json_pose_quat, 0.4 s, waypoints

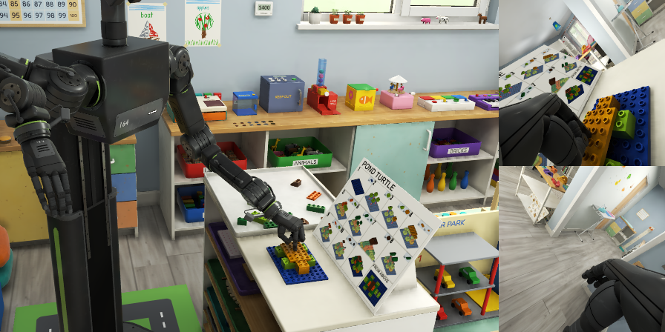R 275 -443 421, 0 0 -100, 92 -39 0, 81, tips 13 -10 103, 18 89 104, 3 90 105, -11 90 102, -24 88 86. L 511 219 44, 32 0 -95, -95 2 -32, 0, tips 18 -37 67, 15 -40 104, 5 -36 63, -9 -34 56, -19 -32 50. Base. Camera 1013 -1094 910, -42 82 -40, 88 47 5
{"right": {"position": [0.275, -0.443, 0.421], "rotation": [0.001, -0.833, -0.553, 0.001], "gripper": 0.081, "thumb": [0.013, -0.010, 0.103], "index": [0.018, 0.089, 0.104], "middle": [0.003, 0.090, 0.105], "ring": [-0.011, 0.090, 0.102], "little": [-0.024, 0.088, 0.086]}, "left": {"position": [0.511, 0.219, 0.044], "rotation": [0.116, -0.690, 0.705, -0.117], "gripper": 0.000, "thumb": [0.018, -0.037, 0.067], "index": [0.015, -0.040, 0.104], "middle": [0.005, -0.036, 0.063], "ring": [-0.009, -0.034, 0.056], "little": [-0.019, -0.032, 0.050]}, "base": [0.000, 0.000, 0.000]}

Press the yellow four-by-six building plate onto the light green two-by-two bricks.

{"right": {"position": [0.275, -0.442, 0.422]}, "left": {"position": [0.509, 0.219, 0.025], "rotation": [0.114, -0.690, 0.706, -0.112], "thumb": [0.018, -0.038, 0.067], "index": [0.015, -0.042, 0.105], "middle": [0.005, -0.037, 0.063], "little": [-0.019, -0.032, 0.051]}}
